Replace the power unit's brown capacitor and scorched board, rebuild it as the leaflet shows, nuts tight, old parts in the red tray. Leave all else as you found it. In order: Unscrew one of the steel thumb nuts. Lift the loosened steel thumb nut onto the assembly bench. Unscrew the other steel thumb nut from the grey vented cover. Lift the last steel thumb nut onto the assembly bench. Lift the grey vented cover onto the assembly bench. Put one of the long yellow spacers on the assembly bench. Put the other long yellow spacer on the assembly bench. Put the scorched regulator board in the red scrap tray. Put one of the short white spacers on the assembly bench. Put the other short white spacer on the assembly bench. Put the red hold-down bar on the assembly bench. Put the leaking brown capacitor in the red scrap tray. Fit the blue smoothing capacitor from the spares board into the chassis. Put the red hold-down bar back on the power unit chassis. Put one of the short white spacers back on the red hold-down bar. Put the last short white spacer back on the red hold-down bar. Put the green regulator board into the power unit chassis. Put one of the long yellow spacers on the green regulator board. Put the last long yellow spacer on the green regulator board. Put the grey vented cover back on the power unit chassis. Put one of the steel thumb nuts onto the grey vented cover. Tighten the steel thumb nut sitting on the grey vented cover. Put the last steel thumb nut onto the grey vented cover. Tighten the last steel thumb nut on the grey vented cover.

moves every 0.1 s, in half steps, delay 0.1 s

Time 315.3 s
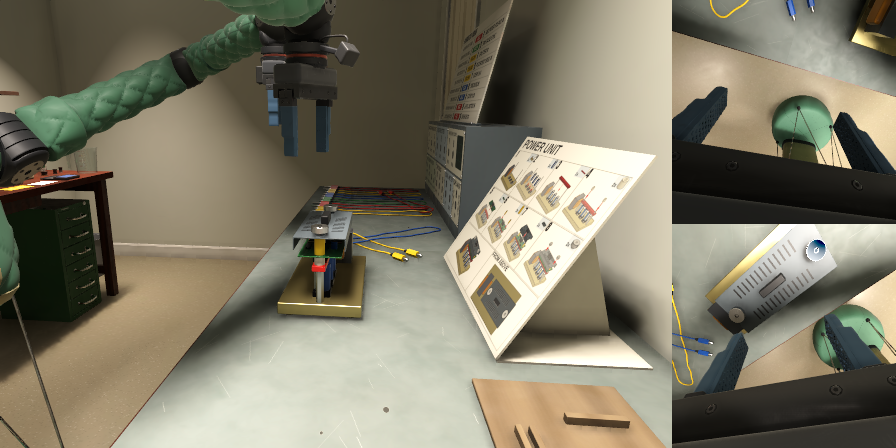C513 R489507432501600500451501413080e422450323 L468498509500600501497501400110e384458601

hold
hold
hold
hold
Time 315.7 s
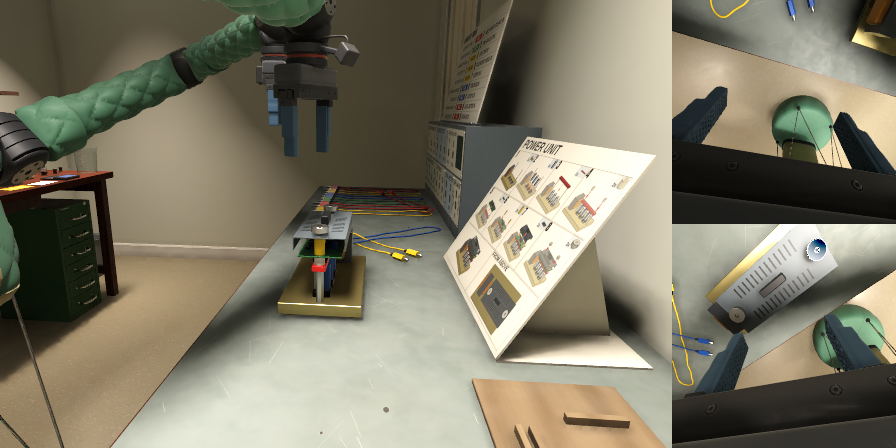C513 R489507432501600500451501413080e422450323 L468498509500600501497501400110e384458601

hold
hold
hold
hold
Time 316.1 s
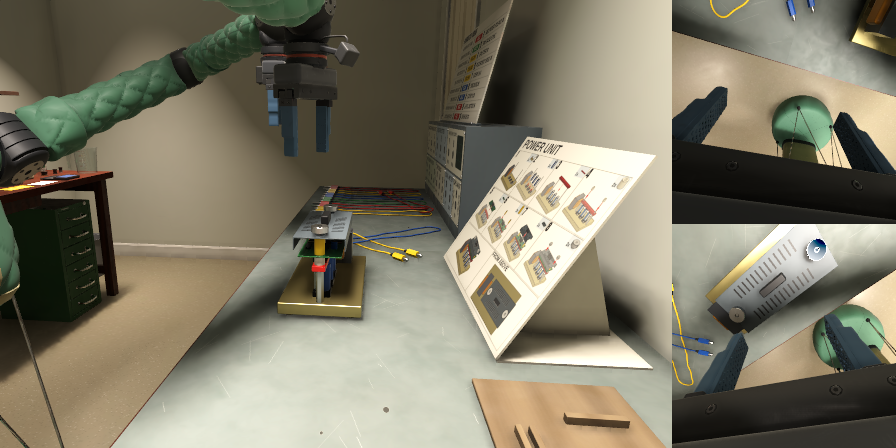C513 R489507432501600500451501413080e422450323 L468498509500600501497501400110e384458601

hold
hold
hold
hold
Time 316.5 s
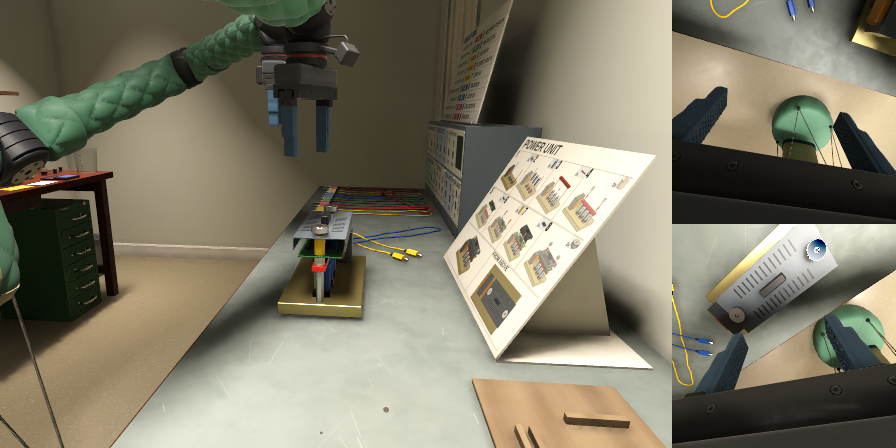C513 R489507432501600500451501413080e422450323 L468498509500600501497501400110e384458601

done
